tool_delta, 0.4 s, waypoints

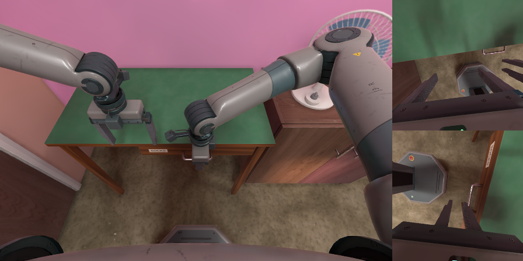R 12 597 282, 0 100 1, 0 -1 100, 33. L -205 493 310, 0 100 0, 100 0 0, 128. Base. Head 0 54. Camera 713, 0 82 58, 100 0 0

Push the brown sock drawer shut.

R440515431501499500555 L500500500 B500500500
